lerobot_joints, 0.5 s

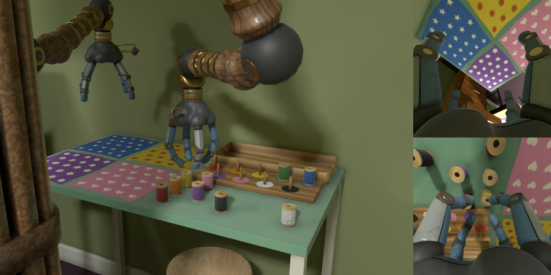R joints 48 32 -99 94 32 -89 7, 544 -78 866, 0 0 -100, 71 70 0, 51, tips 0 -35 179, 35 0 179, 0 36 179, -36 0 179. L joints 6 20 5 94 -2 -114 79, 662 335 1016, 0 0 -100, 0 -100 0, 195, tips 0 110 179, 110 0 179, 0 -110 179, -110 0 179. Torso joints 598. Base. Camera -404 -599 1232, 86 43 -27, 45 -89 0
{"right_j1.pos": 48.2, "right_j2.pos": 32.3, "right_j3.pos": -98.9, "right_j4.pos": 94.4, "right_j5.pos": 31.6, "right_j6.pos": -88.8, "right_j7.pos": 6.8, "right_grip.pos": 26, "right_thumb_x.pos": 0.0, "right_thumb_y.pos": -35.4, "right_thumb_z.pos": 178.8, "right_index_x.pos": 35.2, "right_index_y.pos": -0.3, "right_index_z.pos": 179.3, "right_middle_x.pos": 0.1, "right_middle_y.pos": 35.6, "right_middle_z.pos": 178.8, "right_ring_x.pos": -35.7, "right_ring_y.pos": 0.0, "right_ring_z.pos": 179.1, "left_j1.pos": 5.6, "left_j2.pos": 20.0, "left_j3.pos": 4.7, "left_j4.pos": 94.4, "left_j5.pos": -1.8, "left_j6.pos": -114.2, "left_j7.pos": 79.3, "left_grip.pos": 100, "left_thumb_x.pos": 0.0, "left_thumb_y.pos": 109.8, "left_thumb_z.pos": 178.8, "left_index_x.pos": 109.7, "left_index_y.pos": 0.0, "left_index_z.pos": 178.9, "left_middle_x.pos": 0.0, "left_middle_y.pos": -109.8, "left_middle_z.pos": 178.8, "left_ring_x.pos": -109.8, "left_ring_y.pos": 0.0, "left_ring_z.pos": 178.8, "t1.pos": 597.6, "forward.pos": 0.0, "left.pos": 0.0, "turn_left.pos": 0.0}

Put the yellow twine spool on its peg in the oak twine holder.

{"right_j1.pos": 45.9, "right_j2.pos": 30.8, "right_j3.pos": -99.8, "right_j4.pos": 89.6, "right_j5.pos": 30.1, "right_j6.pos": -84.5, "right_j7.pos": 7.5, "right_grip.pos": 26, "right_thumb_x.pos": 0.0, "right_thumb_y.pos": -34.6, "right_thumb_z.pos": 178.8, "right_index_x.pos": 34.6, "right_index_y.pos": -0.3, "right_index_z.pos": 179.3, "right_middle_x.pos": 0.1, "right_middle_y.pos": 35.4, "right_middle_z.pos": 178.7, "right_ring_x.pos": -35.0, "right_ring_y.pos": 0.0, "right_ring_z.pos": 179.1, "left_j1.pos": 5.6, "left_j2.pos": 20.0, "left_j3.pos": 4.7, "left_j4.pos": 94.4, "left_j5.pos": -1.8, "left_j6.pos": -114.3, "left_j7.pos": 79.3, "left_grip.pos": 100, "left_thumb_x.pos": 0.0, "left_thumb_y.pos": 109.8, "left_thumb_z.pos": 178.8, "left_index_x.pos": 109.7, "left_index_y.pos": 0.0, "left_index_z.pos": 178.9, "left_middle_x.pos": 0.0, "left_middle_y.pos": -109.8, "left_middle_z.pos": 178.8, "left_ring_x.pos": -109.8, "left_ring_y.pos": 0.0, "left_ring_z.pos": 178.8, "t1.pos": 596.8, "forward.pos": 0.1, "left.pos": 0.0, "turn_left.pos": 0.0}
